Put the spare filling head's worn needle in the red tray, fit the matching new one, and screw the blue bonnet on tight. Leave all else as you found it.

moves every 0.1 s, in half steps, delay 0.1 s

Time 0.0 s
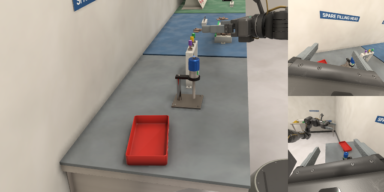C527 R584560593459515410410476537110e613579710 L546575499421513561562512578110e628614433

hold
Le495504504
Le483512511
Le476516515
L499500504500500500460e476514515
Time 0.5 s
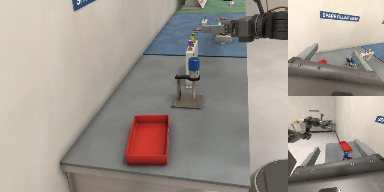C527 R584560593459515410410476537110e613579710 L546575499421513561562512578110e625616435

R501500503 L497506522499506494460e486490500
R503500507 L496516546499512487460e490466486
R504500512 L497526567500516478473e483448482
R503498517 L497530582499520473500e472434481
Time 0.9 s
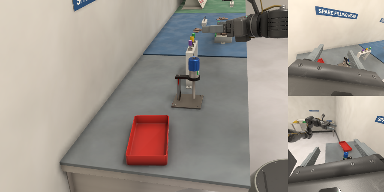C527 R585560594459515410410476537110e614579711 L545578508428520566568506573066e621610433

R503500521 L497530584497524472500
R506500523 L499530581497524472500e454432496
R505500525 L501530575495520475500e443450510
R505500525 L504528574493518478500e431470524
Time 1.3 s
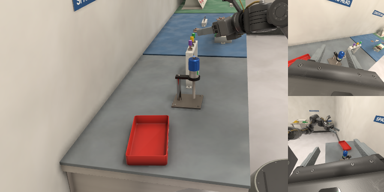C527 R586560599459515410410476537110e617580714 L545584524443533575578495562066e615599432

R506500528 L504526574489516481500e415486542
R508500532 L508526582486518481500e396488563
R507500536 L512530587483520479500e398476567
R507500540 L516530582479520477500e410462565
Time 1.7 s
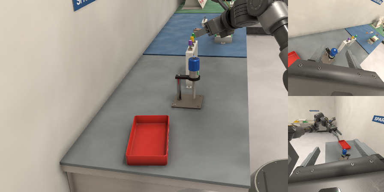C527 R587561605459515410410476537110e623581719 L546590540459547578584488552066e597594441

R510500543 L518528574479520477500e423454562
R510500543 L518530564478518479500e433452562
R510498543 L516532556475514479500e437444564
R510500543 L513534547472510481500e443446565
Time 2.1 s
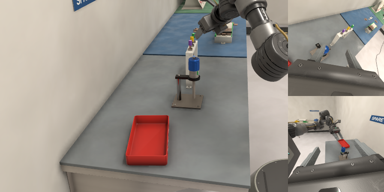C527 R589560615459515410410476537110e636583727 L550597557480567572588480543066e577582458

R510500543 L510534540468508484500e446444572
R510498543 L507536533467508485500e452444569
R509500542 L502536525467508485500e462442569
R508500539 L494532513467508485500e472434565
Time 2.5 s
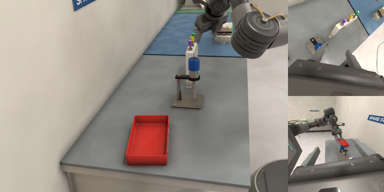C527 R591560624459515410410476537110e648584732 L552605564493584554589480542066e567571473

R507500536 L486528503467504488500e481428555
R507500533 L480522494467498492500e488422554
R508500532 L479516489466492494500e492420559
R507500529 L477512485466488497500e498424558
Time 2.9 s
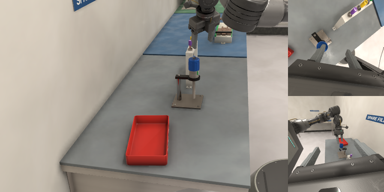C527 R593560631459515410410476537110e655584734 L548610564500594535588484545066e564559482

R507498526 L474510481465488499500e500428562
R505500522 L471510479465488499500e504430567
R502500516 L471508479468488498500e505442565
R502500511 L479506481477492499500e504462553
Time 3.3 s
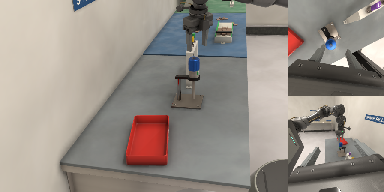C527 R594560636459515410410476537110e663583736 L542612560500600507582496557066e564540498

R501500506 L484504487484496499500e503476535
L491502492e502488518
L498500496
hold
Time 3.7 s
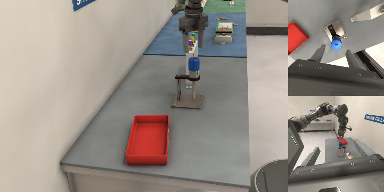C527 R594561637459515410410476537110e665583736 L540613558500600500581500559066e565537503

R500498500
L502506501500500500489
L502528504500502500500e498504503
L502550504500506500500e497504505
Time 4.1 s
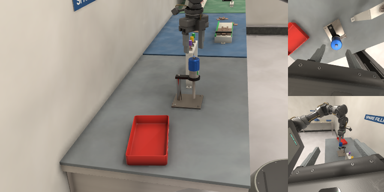C527 R594560637459515410410476537110e664583736 L540614558500600500581500558066e565537503

L502562501500508500500e496504509
L500564500500508500500e497504508
L501554498500508500500e497506508
L501540498e495510504
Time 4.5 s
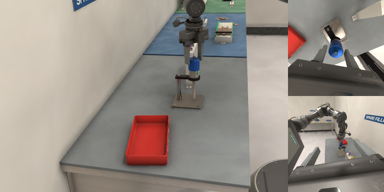C527 R594560637459515410410476537110e664583736 L540627558500600500584500554055e564538505

L500520500502502501500
L500506500
hold
L500500500500500500460
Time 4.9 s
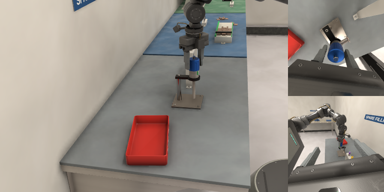C527 R594560637459515410410476537110e665583736 L540631558500600500585500552055e563540505

L500500500500500500460
L500500500500500500460
L500498500500500500460
L500498500500500500490
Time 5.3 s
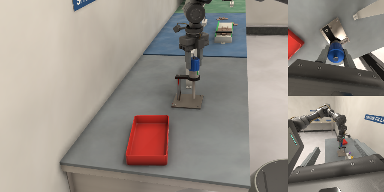C527 R594560637459515410410476537110e665583736 L540631558500600500585500552043e563540505

L500498500500500500490
L500498500500500500490
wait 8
L500496500500456500500
L500496500500412500500
L500496500500394500500e498510496
L500496500500390500500e502496501
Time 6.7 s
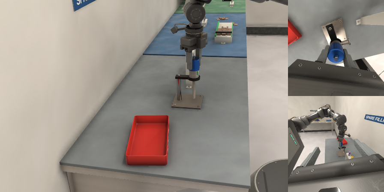C527 R594560637459515410410476537110e664583736 L540631558500600500558500581043e563542505

L502496501500390500500
L502498501500392500500e498502499
L502498501500392500500e503492502
L502498501500392500500
